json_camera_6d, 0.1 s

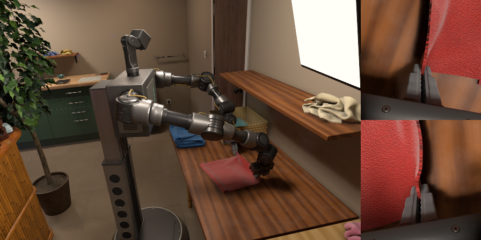R 412 300 1256, 1 67 74, 94 -25 22, 3. L 345 202 1467, 23 97 12, -95 25 -21, 3. Base. Camera 822, -6 -92 -40
{"right": {"position": [0.412, 0.300, 1.256], "rotation": [-0.332, -0.694, 0.639, 0.943, -0.251, 0.217], "gripper": 0.003}, "left": {"position": [0.345, 0.202, 1.467], "rotation": [0.234, 0.067, -0.970, -0.946, 0.248, -0.211], "gripper": 0.003}, "base": [0.000, 0.000, 0.000]}

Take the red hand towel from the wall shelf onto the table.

{"right": {"position": [0.413, 0.300, 1.256], "rotation": [-0.332, -0.694, 0.639, 0.943, -0.252, 0.216], "gripper": 0.000}, "left": {"position": [0.345, 0.202, 1.467], "rotation": [0.234, 0.068, -0.970, -0.945, 0.249, -0.210], "gripper": 0.002}, "base": [0.000, 0.000, 0.000]}
